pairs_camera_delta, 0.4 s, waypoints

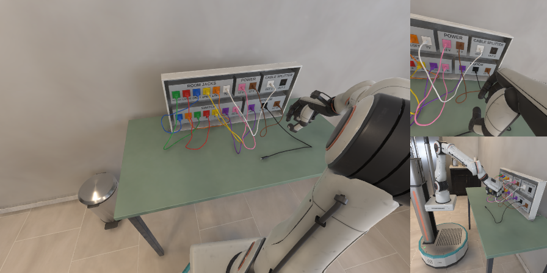R 373 -54 764, -37 61 70, 19 -69 70, 12, tips 25 43 155, 25 91 157, 9 62 105, -14 57 94, -30 55 84. Base. Camera 660, 0 -72 -70

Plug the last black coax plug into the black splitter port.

position x=-46 y=+125 z=+37 rotation rx=-0.7 ry=-25.5 rz=-13.3 grip=-1 thumb thumb_x=+0 thumb_y=+1 thumb_z=+0 index index_x=+0 index_y=-1 index_z=+0 middle middle_x=+0 middle_y=+0 middle_z=+0 ring ring_x=+0 ring_y=+1 ring_z=+0 little little_x=+0 little_y=+0 little_z=+0 | base forward=+0 left=+0 turn_left=+0.0
